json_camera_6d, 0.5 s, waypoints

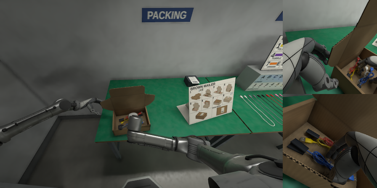R -70 231 781, 0 71 70, -17 -69 70, 39, tips 14 22 134, 25 74 135, 7 81 135, -12 76 132. L -274 112 719, 68 62 39, -24 69 -68, 49, tips 13 -19 134, 25 -84 136, 7 -83 135, -12 -83 131. Base. Head -8 45. Camera 1533, 0 -71 -71
{"right": {"position": [-0.070, 0.231, 0.781], "rotation": [-0.985, 0.120, -0.124, -0.173, -0.693, 0.700], "gripper": 0.039, "thumb": [0.014, 0.022, 0.134], "index": [0.025, 0.074, 0.135], "middle": [0.007, 0.081, 0.135], "ring": [-0.012, 0.076, 0.132]}, "left": {"position": [-0.274, 0.112, 0.719], "rotation": [0.693, -0.369, -0.619, -0.242, 0.690, -0.682], "gripper": 0.049, "thumb": [0.013, -0.019, 0.134], "index": [0.025, -0.084, 0.136], "middle": [0.007, -0.083, 0.135], "ring": [-0.012, -0.083, 0.131]}, "base": [0.000, 0.000, 0.000], "head": [-0.141, 0.784]}

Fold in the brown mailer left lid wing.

{"right": {"position": [-0.067, 0.240, 0.789], "rotation": [-0.985, 0.121, -0.119, -0.170, -0.696, 0.698], "gripper": 0.023, "thumb": [0.015, 0.032, 0.133], "index": [0.025, 0.071, 0.135], "middle": [0.007, 0.077, 0.135], "ring": [-0.012, 0.076, 0.132]}, "left": {"position": [-0.223, 0.151, 0.691], "rotation": [0.727, -0.389, -0.566, -0.169, 0.697, -0.697], "gripper": 0.047, "thumb": [0.013, -0.019, 0.134], "index": [0.025, -0.081, 0.135], "middle": [0.007, -0.083, 0.135], "ring": [-0.012, -0.083, 0.131]}, "base": [0.000, 0.000, 0.000], "head": [-0.140, 0.784]}
